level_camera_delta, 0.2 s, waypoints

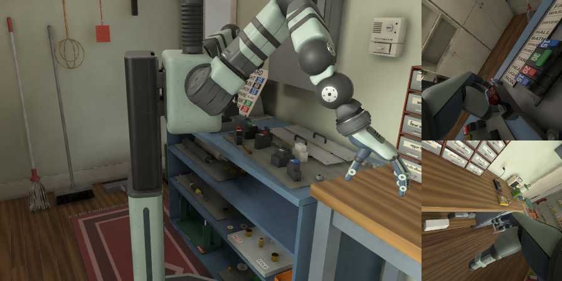R 330 318 658, 0 100 0, 88 0 -48, 81, tips 13 -10 103, 18 89 104, 3 90 105, -11 90 102. L 102 436 1745, 9 100 2, 95 -9 31, 24, tips 12 -14 104, 13 -64 105, 5 -37 53, -9 -35 47. Base. Camera 566, 0 33 94, 100 -1 0

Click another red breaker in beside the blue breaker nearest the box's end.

R500499501 L486532521501487499485t504460484i506539482m500500500r500500500 B500500500
